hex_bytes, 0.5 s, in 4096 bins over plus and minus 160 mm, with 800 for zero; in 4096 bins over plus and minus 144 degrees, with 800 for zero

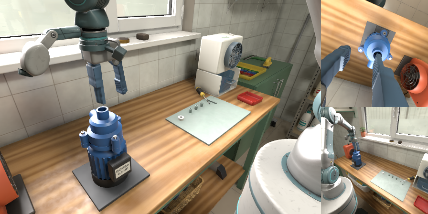R -150 245 464, 1 100 1, -68 1 -73, 54. Base. Camera 539, 2 50 86, 100 -3 0

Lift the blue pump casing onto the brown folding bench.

8019287F37FE80082A66F800800800
